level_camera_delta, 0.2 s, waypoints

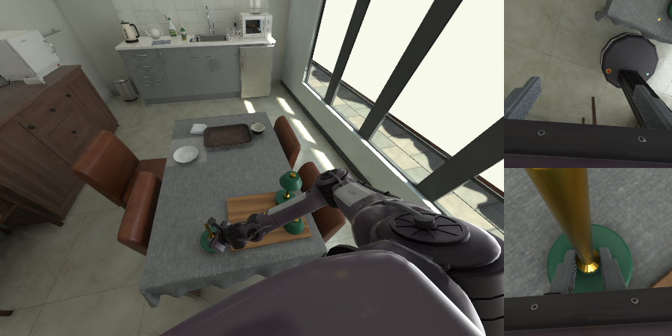R -174 753 261, -60 76 25, 39 0 92, 27. L -477 231 -43, 0 100 0, 90 0 43, 110. Base. Head -26 49. Camera 809, 0 75 66, 100 0 0

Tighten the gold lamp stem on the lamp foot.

R501500500500501499511 L499500500500500500500 B500500500
